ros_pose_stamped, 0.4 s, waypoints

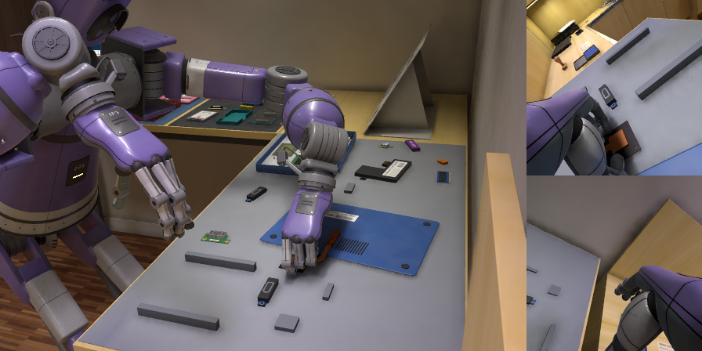R 514 -215 219, 0 0 -100, 100 0 0, 96, tips 15 -12 123, 21 106 124, 4 106 125, -13 107 122. L 560 62 -2, 0 4 -100, -20 98 4, 20, tips 17 -22 106, 17 -71 107, 7 -43 74, -10 -40 66. Base. Camera 983 -604 514, -55 74 -39, 82 58 -5
right_pose: {position: {x: 0.5137, y: -0.2154, z: 0.2195}, orientation: {x: 0.707, y: 0.707, z: 0.000, w: 0.000}}
right_gripper: {position: 0.0960}
right_thumb: {thumb_x: 0.0149, thumb_y: -0.0120, thumb_z: 0.1231}
right_index: {index_x: 0.0211, index_y: 0.1056, index_z: 0.1242}
right_middle: {middle_x: 0.0039, middle_y: 0.1063, middle_z: 0.1253}
right_ring: {ring_x: -0.0126, ring_y: 0.1067, ring_z: 0.1216}
left_pose: {position: {x: 0.5604, y: 0.0623, z: -0.0021}, orientation: {x: 0.100, y: -0.995, z: -0.020, w: 0.000}}
left_gripper: {position: 0.0198}
left_thumb: {thumb_x: 0.0171, thumb_y: -0.0223, thumb_z: 0.1064}
left_index: {index_x: 0.0169, index_y: -0.0709, index_z: 0.1073}
left_middle: {middle_x: 0.0065, middle_y: -0.0433, middle_z: 0.0742}
left_ring: {ring_x: -0.0099, ring_y: -0.0404, ring_z: 0.0664}
base: {forward: 0.0000, left: 0.0000, turn_left: 0.000}

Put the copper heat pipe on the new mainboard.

right_pose: {position: {x: 0.5138, y: -0.2154, z: 0.2195}, orientation: {x: 0.707, y: 0.707, z: 0.000, w: 0.000}}
left_pose: {position: {x: 0.5603, y: 0.0626, z: -0.0033}, orientation: {x: 0.100, y: -0.995, z: -0.021, w: 0.000}}
left_gripper: {position: 0.0129}
left_thumb: {thumb_x: 0.0171, thumb_y: -0.0276, thumb_z: 0.1063}
left_index: {index_x: 0.0170, index_y: -0.0673, index_z: 0.1081}
left_middle: {middle_x: 0.0065, middle_y: -0.0433, middle_z: 0.0743}
left_ring: {ring_x: -0.0099, ring_y: -0.0404, ring_z: 0.0665}
